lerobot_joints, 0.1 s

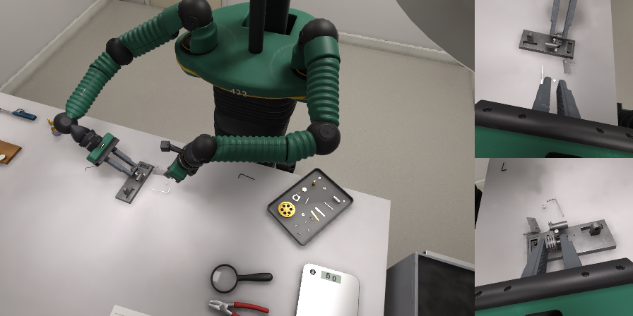R joints 77 115 85 68 117 -83 -102, 463 -325 41, 4 75 -66, 100 -5 0, 24. L joints 23 107 90 95 88 -60 -28, 470 -152 127, -4 -57 -82, -100 9 -1, 13. Torso joints 686. Base. Camera 893 231 985, -53 -18 -83, -33 95 0
{"right_j1.pos": 77.0, "right_j2.pos": 115.3, "right_j3.pos": 85.1, "right_j4.pos": 68.2, "right_j5.pos": 117.0, "right_j6.pos": -82.8, "right_j7.pos": -101.7, "right_grip.pos": 22, "left_j1.pos": 23.2, "left_j2.pos": 107.4, "left_j3.pos": 90.4, "left_j4.pos": 94.6, "left_j5.pos": 88.0, "left_j6.pos": -59.6, "left_j7.pos": -28.0, "left_grip.pos": 12, "t1.pos": 686.1, "forward.pos": 0.0, "left.pos": 0.0, "turn_left.pos": 0.0}

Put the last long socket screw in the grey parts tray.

{"right_j1.pos": 76.9, "right_j2.pos": 115.3, "right_j3.pos": 85.1, "right_j4.pos": 68.1, "right_j5.pos": 117.1, "right_j6.pos": -82.9, "right_j7.pos": -101.8, "right_grip.pos": 17, "left_j1.pos": 23.2, "left_j2.pos": 107.4, "left_j3.pos": 90.4, "left_j4.pos": 94.6, "left_j5.pos": 88.0, "left_j6.pos": -59.6, "left_j7.pos": -28.0, "left_grip.pos": 12, "t1.pos": 686.0, "forward.pos": 0.0, "left.pos": -0.1, "turn_left.pos": 0.0}
